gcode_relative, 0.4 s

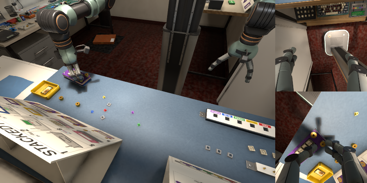R 415 -363 63, 0 0 -100, 76 65 0, 20, tips 0 -19 145, 12 18 147, -12 17 146. L 173 263 62, -1 -1 -100, -13 -99 1, 126, tips 0 75 145, 12 -74 147, -12 -74 147. Base. Camera 749 74 471, -61 -27 -75, -37 93 -3

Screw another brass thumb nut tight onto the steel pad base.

T1 G91 G1 X-0.2 Y0.5 Z-13.9
